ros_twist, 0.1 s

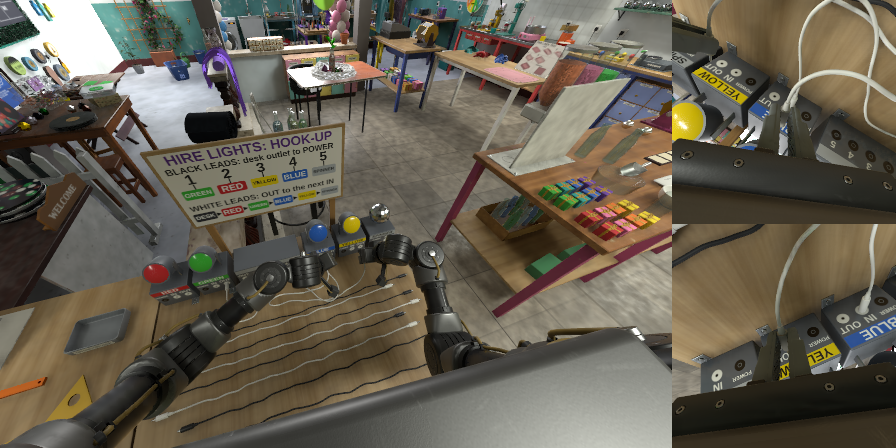R 540 -208 79, 48 23 -84, -6 97 23, 11. L 523 -60 114, 53 -28 -80, -12 91 -40, 10. Base. Camera 127 -17 768, 65 -14 -75, -21 -98 0

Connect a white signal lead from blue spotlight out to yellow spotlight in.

right_twist: {linear: {x: 0.050, y: 0.036, z: -0.056}, angular: {x: 0.00, y: 0.36, z: 0.14}}
right_gripper: {position: 0.000}
left_twist: {linear: {x: 0.058, y: -0.083, z: -0.141}, angular: {x: 0.20, y: 0.38, z: -0.15}}
left_gripper: {position: 0.000}
cmd_vel: {linear: {x: 0.000, y: 0.000}, angular: {z: 0.00}}
